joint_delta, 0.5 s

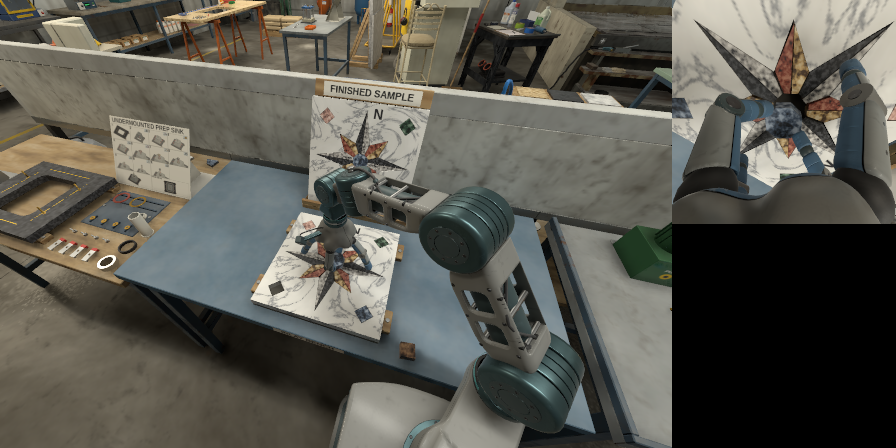R joints 25 -85 36 79 0 65 59, 440 323 71, 0 -1 -100, 100 1 0, 44, tips 0 -32 157, 98 0 156, 0 31 157, -97 0 156. Torso joints 561. Base. Camera 16 188 693, 65 21 -73, 30 -95 0

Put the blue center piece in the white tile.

R486515519487492490512485t500510496i500500500m500483493r500500500 B500500500
